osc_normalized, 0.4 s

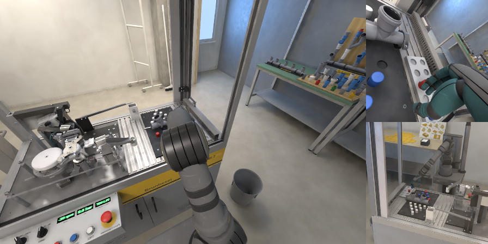R 529 -157 59, -1 -1 -100, 57 -82 0, 26, tips 13 20 105, 17 58 105, 4 59 105. Base. Camera 16 122 619, 69 -33 -65, -43 -90 0

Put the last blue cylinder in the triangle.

[-0.214, -0.263, -0.076, 0.009, -0.009, -0.004, 0.35, 0.000, 0.000, 0.000, 0.000, 0.000, 0.000, 0.000, 0.000, 0.000, 0.000, 0.000, 0.000]
